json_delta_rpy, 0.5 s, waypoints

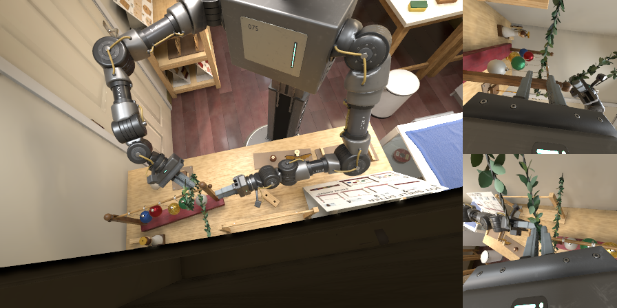R 625 -63 358, 3 75 -66, 89 -32 -32, 7. L 590 18 250, 75 -66 -4, -5 -12 99, 30. Base. Camera 655 253 1104, -25 -30 -92, -51 85 -14

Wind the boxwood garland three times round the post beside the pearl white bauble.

{"right": {"position": {"x": 0.0, "y": 0.1, "z": 0.0}, "grip": 0.04}, "left": {"rotation": {"roll": 0.1, "pitch": -0.1, "yaw": 0.0}}}
